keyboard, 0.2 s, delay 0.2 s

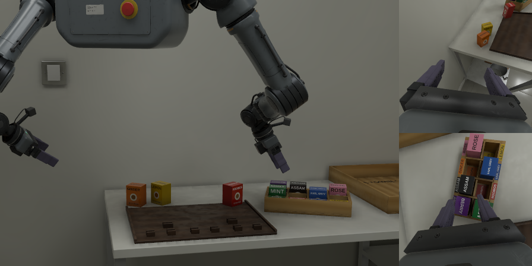R 285 428 1874, 49 87 9, 17 0 -99, 54. L -483 369 1763, 60 56 58, 51 29 -81, 94. Base. Camera 568, 0 17 99, 100 -1 0

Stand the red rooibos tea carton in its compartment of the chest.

R> a48 f1 s5 q7
